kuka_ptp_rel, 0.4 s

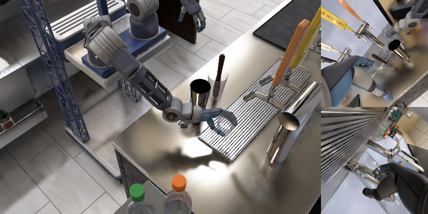R joints 32 59 35 96 -60 -40 -61, 888 -109 128, 94 -3 -33, 9 98 18, 43, tips 13 14 104, 18 72 105, 4 68 105, -11 69 102. L joints 2 -19 9 132 -3 30 10, 532 82 316, 0 0 -100, -100 0 0, 81, tips 13 10 103, 18 -89 104, 3 -89 105, -11 -90 102. Torso joints 655. Camera 1178 -746 1059, -45 45 -77, 72 69 -2

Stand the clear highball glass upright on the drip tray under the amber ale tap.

R: PTP_REL {A1 -4.01, A2 3.39, A3 -2.35, A4 -7.29, A5 -15.03, A6 -2.31, A7 0.00}
R: GRIP(28.5)
